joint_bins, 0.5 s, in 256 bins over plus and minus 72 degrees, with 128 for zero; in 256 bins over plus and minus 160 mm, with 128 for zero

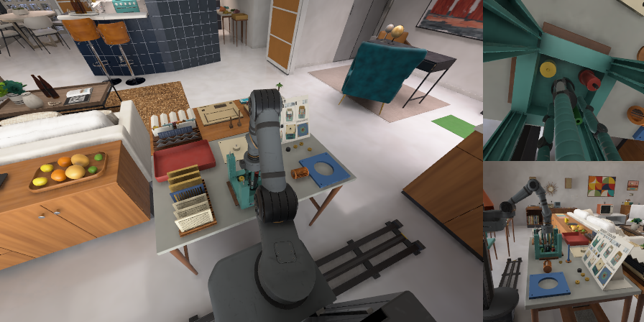R joints 16 -1 45 120 -7 18 -76, 520 -132 62, -1 -1 -100, 86 -51 0, 62. Torso joints 800. Base. Camera 14 139 853, 62 -25 -74, -37 -93 0

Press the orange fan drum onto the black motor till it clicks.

128 127 114 130 123 143 126 174 128 128 128 128
